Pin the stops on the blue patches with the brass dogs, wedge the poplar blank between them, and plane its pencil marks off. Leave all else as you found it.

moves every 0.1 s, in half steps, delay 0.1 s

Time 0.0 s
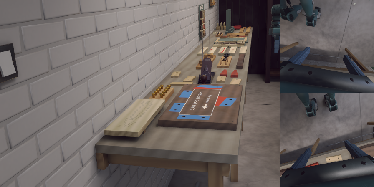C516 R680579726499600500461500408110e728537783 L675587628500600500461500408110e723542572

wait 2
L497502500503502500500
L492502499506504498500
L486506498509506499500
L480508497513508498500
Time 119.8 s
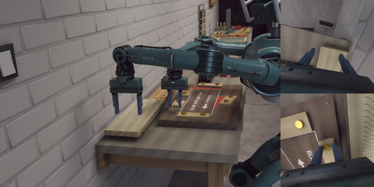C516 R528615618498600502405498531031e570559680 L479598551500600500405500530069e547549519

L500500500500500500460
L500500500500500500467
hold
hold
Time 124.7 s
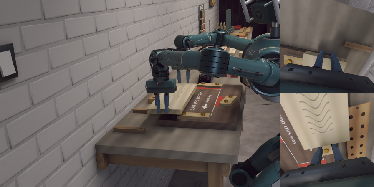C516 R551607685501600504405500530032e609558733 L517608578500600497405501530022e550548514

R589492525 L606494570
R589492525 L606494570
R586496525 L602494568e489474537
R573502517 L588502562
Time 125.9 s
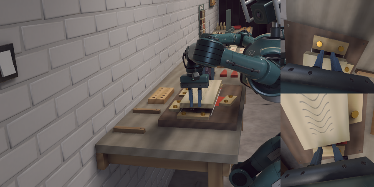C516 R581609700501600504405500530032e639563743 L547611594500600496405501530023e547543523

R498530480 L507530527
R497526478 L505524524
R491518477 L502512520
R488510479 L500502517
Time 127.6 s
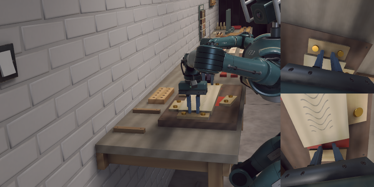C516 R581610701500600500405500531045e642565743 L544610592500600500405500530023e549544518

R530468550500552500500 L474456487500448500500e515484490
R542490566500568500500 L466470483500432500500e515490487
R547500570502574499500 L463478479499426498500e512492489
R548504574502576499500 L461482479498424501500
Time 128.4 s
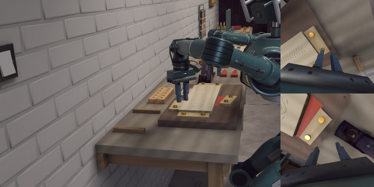C516 R599607729499600500474500597054e671570739 L530599584500600500423501436023e554540514

R548504574502574499500 L462482481498426501500e507488500
R546504573502574499500e542518483 L463484482500430500500e506490501
R548504574502576499500 L470486485500440500500
R546502573500574500500 L481492491500464500500
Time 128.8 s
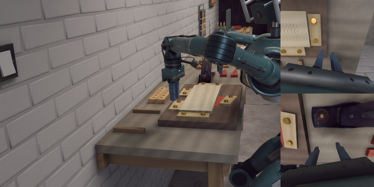C516 R607608742500600500522500598054e680574736 L523596581500600500460500409023e555538513

R548504571500574500500
R549504573502574499500 L499500498500498500500
R548504574502574499500 L500500500
R546504573502574499500
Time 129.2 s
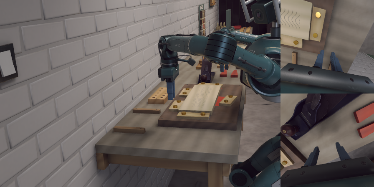C516 R618608758500600499569500572054e685574733 L521595580500600500470500405023e555538513

R546504573502574499500
R548504574502574499500
R548504574503574500500
R546504573503574500500
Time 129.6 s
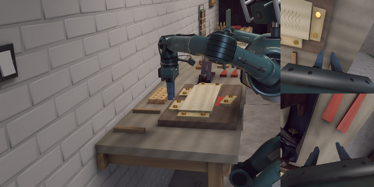C516 R628609773500600499597500525054e687573732 L521595580500600500470500405023e555538513

R545502571502572499500
R541502564502564499500
R533502550502552499500e487502506
R520502528502530499500
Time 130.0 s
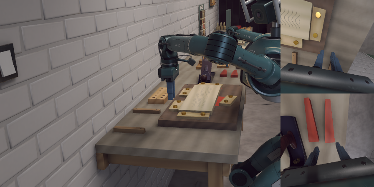C516 R638610788500600500596500472054e685573733 L521595580500600500469500405023e555538513

hold
hold
hold
hold
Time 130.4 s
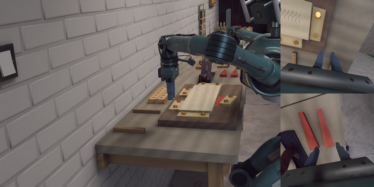C516 R638610789500600500595500468054e684573733 L521595580500600500469500405023e555538513

R503518500
R504538499501498502500
R504556499501496502500
R504560499
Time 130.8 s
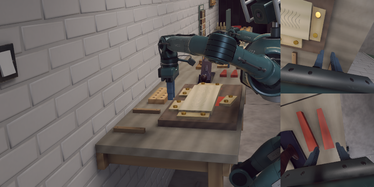C516 R639615789500600501595500469054e686573732 L521595580500600500469500405023e555538513

R504552499
R502536499
R500518500
R500506500
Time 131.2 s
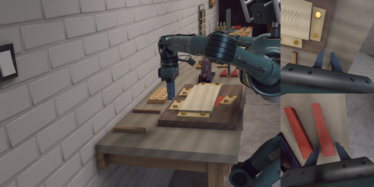C516 R639625789500600501595500470054e687573731 L521595580500600500469500405023e555538513

hold
hold
R500500500498500501473
hold
hold
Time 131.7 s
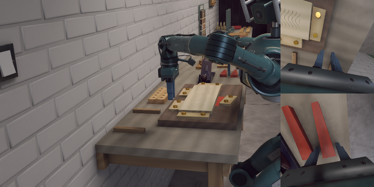C516 R639625789499600500595501470040e687573732 L521595580500600500469500405023e555538513

hold
hold
hold
R500482500e497506502
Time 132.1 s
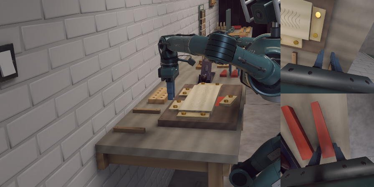C516 R639625789499600500595501470038e687573732 L521595580500600500469500405023e555538513

R500450500e495504503
R497418492500496500500e495500503
R495396476502490499500e500488503
R489406446500476500500e514480492
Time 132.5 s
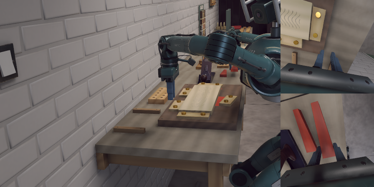C516 R639610787499600500596501473038e687573732 L521595580500600500469500405023e555539513

R480434409499458498500e532466480 Le502496499
R466464387499446498500e539454472 Le502498499
R453484379497442500500e529448475
R443492378496440501500e516458484
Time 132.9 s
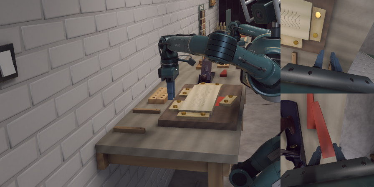C516 R633600766500600501600500507038e693564727 L521595580500600500469500405023e555538513

R439496379496438501500
R436498381497438502500
R436502381498440501500
R436502381498440501500
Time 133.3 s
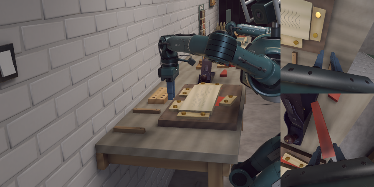C516 R620599742500600501587500549038e691562728 L521595580500600500469500405023e555538514

R437502380497438500500
R437504380497438500500
R436504381498440501500
R437504380496440501500
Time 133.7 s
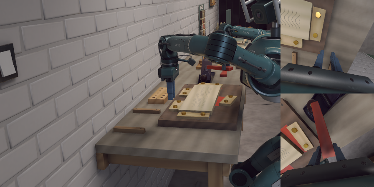C516 R607600718500600501558499582038e675566737 L521595580500600500469500405023e555538514

R439504379496438501500e360530541
R439506379497438500500e343522528 Le500498500
R440506381498438501500
R443504381498440501500e328506489
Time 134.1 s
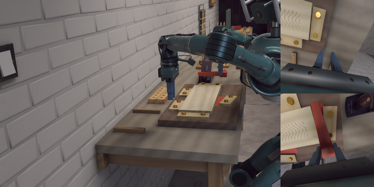C516 R594601693500600500517500599038e643571743 L521595580500600500469500405023e555538514

R446506379498440501500e337486473 Le500500500
R446506379498440501500e350468457
R449506379498440501500e360458440
R449506377498438501500e365468427
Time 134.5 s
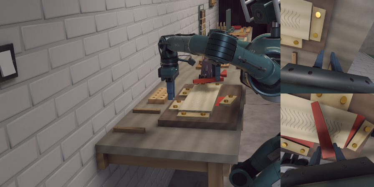C516 R583602668500600500473500596038e610566735 L521595580500600500469500405023e555538514

R449508377498438501500e372480409
R452510377497440500500e385492400
R454510376498440501500
R452514377498440501500
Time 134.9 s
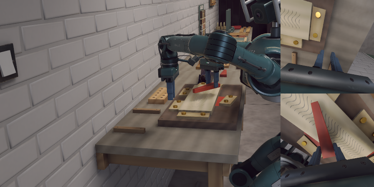C516 R573603642500600500434500575038e586563714 L521595580500600500469500405023e555538514

R449518379498438501500
R448524395498446501500
R451526417498456501500
R465522447498470501500
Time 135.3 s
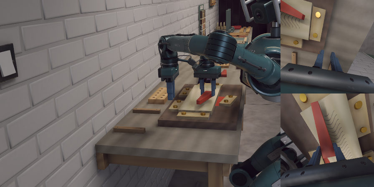C516 R563608620501600501411500545038e573565693 L521595580500600500469500405023e555538514

R481510477
hold
hold
hold
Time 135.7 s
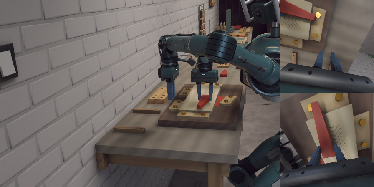C516 R561609617500600500408500539038e572566690 L521595580500600500469500405023e555538514

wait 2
B499497500
B498493500
B497488500
B495484500
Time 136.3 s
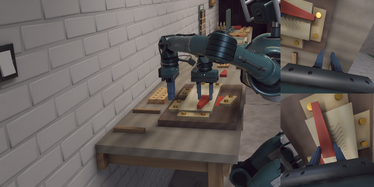C516 R562609619500600500408500539038e574566693 L522595582500600500469500405023e557538516

B494479500
R500500500 B493475500
B492471500
B491469500
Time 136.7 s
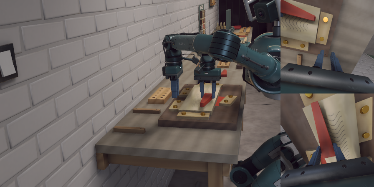C516 R567609627500600500408500539038e579566701 L528595590500600500469500405023e562538524

B490466500
B489464500
B489462500
B488461500
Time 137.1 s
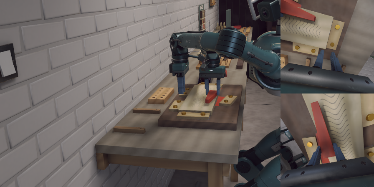C516 R575609639500600500408500539038e588566714 L536595602500600500469500405023e571538537

B489461500
B489462500
B489463500
B489465499
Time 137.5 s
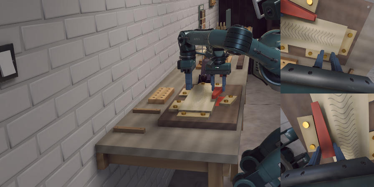C516 R586609655500600500408500539038e598566728 L547595618500600500469500405023e581538551

B490467499
B491469500
B492472500
B493477500
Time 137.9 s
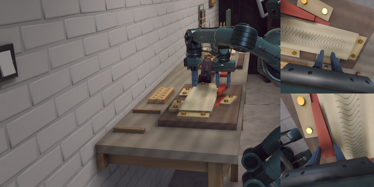C516 R593609666500600500408500539038e606566740 L554595628500600500469500405023e588538563

B495481500
B496485500
B497490500
B498495500
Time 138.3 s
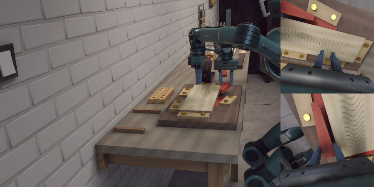C516 R597609672500600500408500539038e609566745 L558595635500600500469500405023e592538569

hold
hold
hold
hold
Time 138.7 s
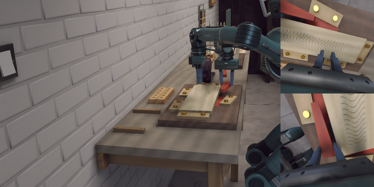C516 R598609673500600500408500539038e610566746 L558595635500600500469500405023e592538569

R500520497
R499540496500502500500
R499544496
R499534498
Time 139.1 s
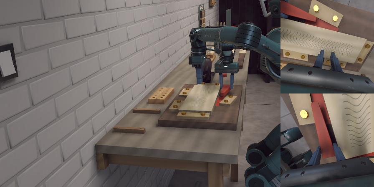C516 R598615672500600500408500540038e609569745 L558595635500600500469500405023e592538569

R500520500
hold
hold
R500502500500500500511
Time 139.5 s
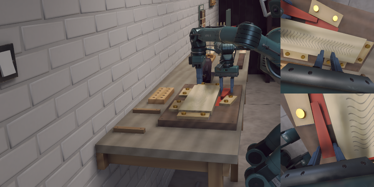C516 R598618672500600500408500540038e609570745 L559595635500600500469500405023e592538569

hold
hold
hold
R502488503500498500500
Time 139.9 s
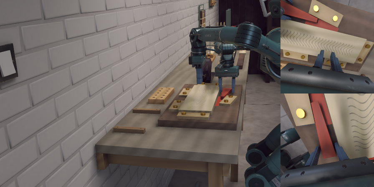C516 R598618672500600500408500540049e609570745 L559595635500600500469500405023e592538569

R509468509500494500500
R526462523500478500500
R551478545499458498500
R560504553499452498500
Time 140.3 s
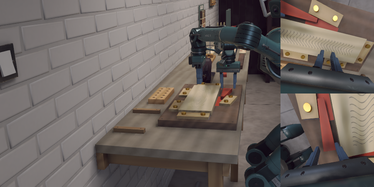C516 R603612677500600500403500525049e611568750 L558595635500600500469500405023e592538569

R548526544500460500500
R523534515500476500500
R498526484
R483514463
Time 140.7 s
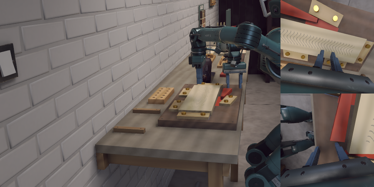C516 R609618681500600500400500506049e613571755 L559595635500600500469500405023e592538569

R476506453
R475502451
R474500450
R475500451
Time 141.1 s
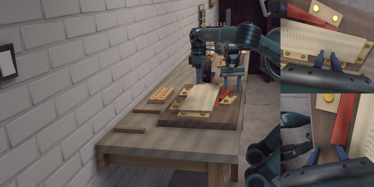C516 R604618671500600500400500506049e609571745 L558595635500600500469500405023e592538569

R475500451
R477500457
R482500468
R488500476
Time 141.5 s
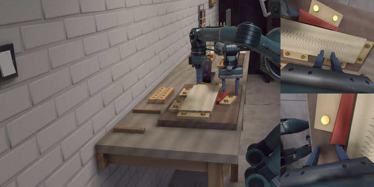C516 R600618662500600500400500506049e607571736 L558595635500600500469500405023e592538569

R490500483
R492500486
R492500486
R492500486
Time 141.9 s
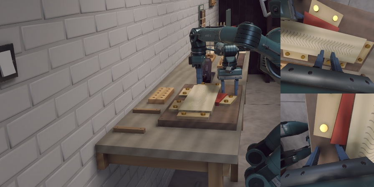C516 R598618659500600500400500506049e606571733 L559595635500600500469500405023e592538569

R492502486
R492502486
R492502486
R490500483
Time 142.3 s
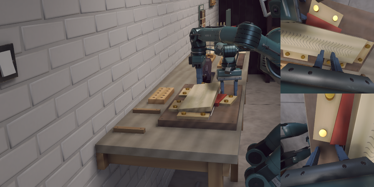C516 R597619656500600500400500506049e606571730 L559595636500600500469500405023e592538569

R491500480
R492500486
hold
R500500497
